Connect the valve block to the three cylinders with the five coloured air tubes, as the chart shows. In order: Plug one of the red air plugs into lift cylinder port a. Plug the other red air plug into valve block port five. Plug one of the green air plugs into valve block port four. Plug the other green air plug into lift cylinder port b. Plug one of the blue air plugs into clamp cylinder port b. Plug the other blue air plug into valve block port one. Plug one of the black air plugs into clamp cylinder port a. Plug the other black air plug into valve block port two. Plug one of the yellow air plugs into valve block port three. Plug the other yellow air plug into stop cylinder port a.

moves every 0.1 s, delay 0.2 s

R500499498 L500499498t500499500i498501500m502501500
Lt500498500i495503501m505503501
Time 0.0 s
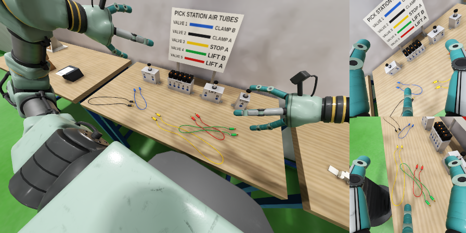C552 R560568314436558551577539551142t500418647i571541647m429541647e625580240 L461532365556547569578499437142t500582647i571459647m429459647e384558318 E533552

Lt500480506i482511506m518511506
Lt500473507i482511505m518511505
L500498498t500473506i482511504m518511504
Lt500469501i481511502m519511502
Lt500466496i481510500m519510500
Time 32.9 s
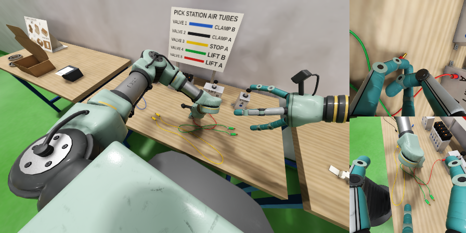C552 R560567314436558550576540551142t500418647i571541647m429541647e625579240 L524633367484585551469447579011t500472600i506498642m494499643e475552351 E533552

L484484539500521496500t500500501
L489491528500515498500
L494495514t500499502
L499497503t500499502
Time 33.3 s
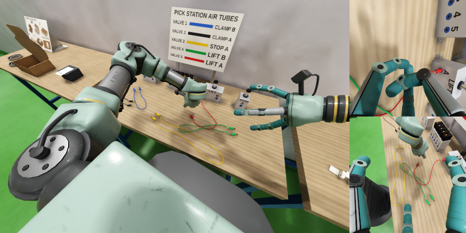C552 R560567314436558550577540551142t500418647i571541647m429541647e625579240 L519626381502585552489448585010t500473600i506498642m494499643e454546354 E533552

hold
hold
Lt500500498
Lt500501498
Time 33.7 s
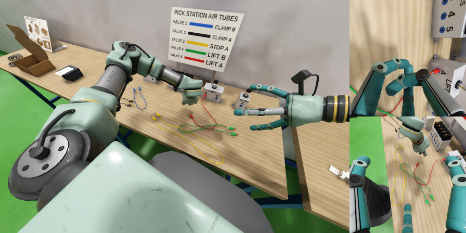C552 R560567314436558550577540551142t500418647i571541647m429541647e625579240 L519625383503585552491448585011t500472602i506498642m494499643e453546354 E533552

Li511492504m489492503
Lm489492504
hold
Lt500500501
Lt500499501i502499501
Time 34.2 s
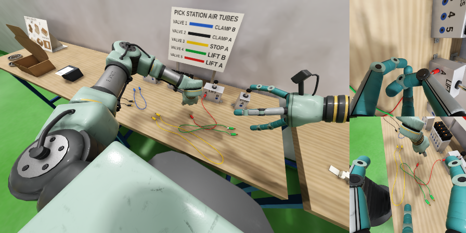C552 R560567314436558550577540551142t500418647i571541647m429541647e625579240 L519625383503585552490448585023t500473600i513492645m487493646e453546354 E533552

Lt500499502m499499500
hold
hold
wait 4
L502495493500496500500
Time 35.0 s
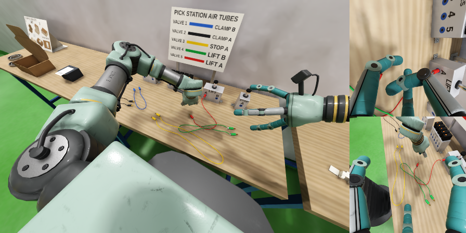C552 R560567314436558550577540551142t500418647i571541647m429541647e625579240 L519625382503585552490448585029t500471602i517490647m483491647e453546354 E533552

L505492486501491501500
L511494474501484503500e540492498
L516501463501479504500e552498496
L519511456500476504500e561508492
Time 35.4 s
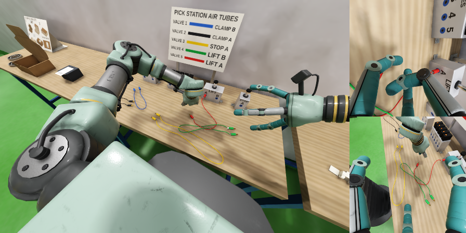C552 R560567314436558550577540551142t500418647i571541647m429541647e625579240 L520624380500585553486448584029t500471602i517490647m483491647e458544354 E533552

L519520454500476504500e560517489
L515524462500479503500
L510524472500483503500
L505520484500488502500
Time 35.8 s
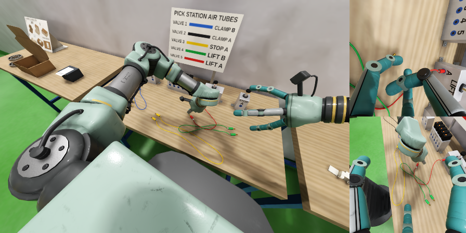C552 R560568314436558550577540551142t500418647i571541647m429541647e625580240 L525629366482585550466447578029t500471602i517490647m483491647e477548351 E533552

L501515492500492502500
hold
L499503499500498500500
hold
